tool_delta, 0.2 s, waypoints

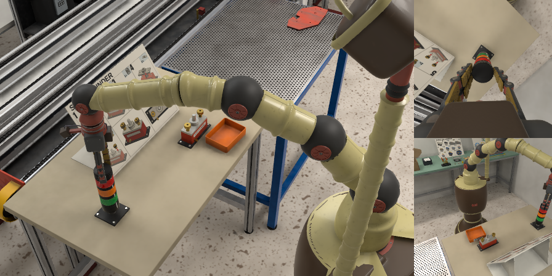R -333 1172 1069, -1 100 0, 13 1 -99, 54. Base. Camera 1383, -1 70 72, 100 2 0

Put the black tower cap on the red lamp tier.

R499500500500500513514 B500500500
